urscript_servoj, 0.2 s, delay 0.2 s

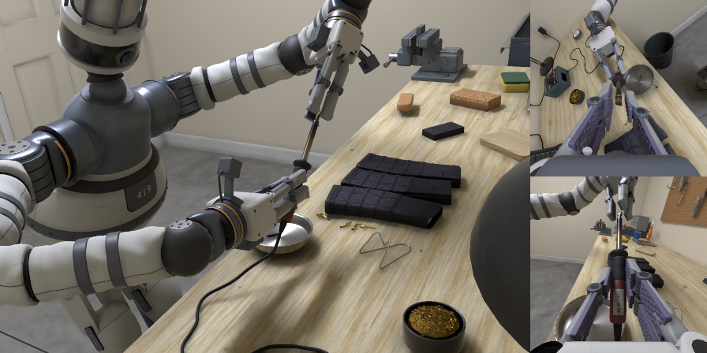R joints 105 55 94 93 -10 -46 88, 477 -70 115, 11 99 -8, 98 -10 16, 20. L joints 122 32 113 72 -55 -84 -77, 472 45 203, 2 -76 -65, -78 39 -49, 18. Torso joints 402. Camera 853 -731 499, -48 76 -43, 86 50 -9
servoj([1.8405, 0.9574, 1.6378, 1.6256, -0.1691, -0.8011, 1.5336]) # right
rq_move(212) # right
servoj([2.1280, 0.5594, 1.9800, 1.2512, -0.9533, -1.4731, -1.3368]) # left
rq_move(217) # left
set_torso([0.402])

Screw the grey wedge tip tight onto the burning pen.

servoj([1.8191, 0.9988, 1.6546, 1.7084, -0.1765, -0.6951, 1.4758]) # right
rq_move(255) # right
servoj([2.2198, 0.5592, 1.8148, 1.2014, -0.8328, -1.4267, -0.5094]) # left
